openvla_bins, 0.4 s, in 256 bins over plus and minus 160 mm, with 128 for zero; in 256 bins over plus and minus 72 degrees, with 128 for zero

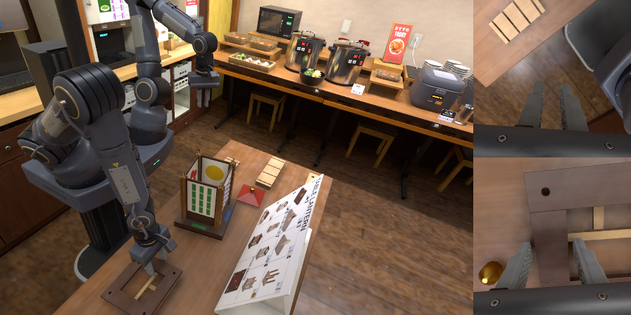R -240 321 769, 1 83 56, -44 51 -74, 46. L -133 -214 1007, -11 79 61, -93 13 -35, 18. Base. Camera 772, 11 -78 -61

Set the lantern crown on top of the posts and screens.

128 129 128 127 128 128 59 128 128 128 128 128 128 41 128 128 128
